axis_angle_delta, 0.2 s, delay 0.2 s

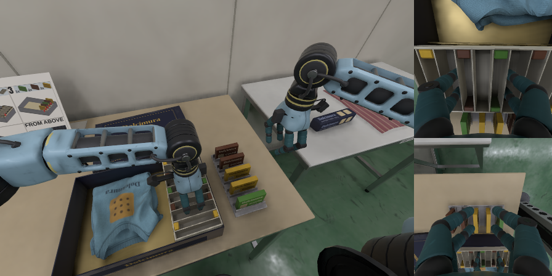R 382 -318 189, 0 1 -100, -100 1 1, 29, tips 18 -23 132, 19 23 131, -19 22 131, -19 -23 131. L 363 -47 84, 0 0 -100, 100 0 0, 68, tips 19 41 130, 19 -43 132, -19 -43 131, -19 41 131. Base. Head -17 46. Camera 130 -26 555, 66 -21 -72, -30 -95 0

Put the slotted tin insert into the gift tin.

right position: 0.0 0.0 0.0; rotation: -0.63 -0.76 0.12 0.1; gripper: 3.0; thumb: 0.0 0.0 0.0; index: 0.0 0.0 0.0; middle: 0.0 0.0 0.0; ring: 0.0 0.0 0.0
left position: 0.0 0.0 -1.3; rotation: -0.43 -0.89 0.16 0.1; gripper: 5.3; thumb: 0.0 -1.4 -0.1; index: 0.0 2.5 -0.3; middle: 0.0 2.5 -0.3; ring: 0.0 -2.3 -0.3
base: 0.0 0.0 0.0
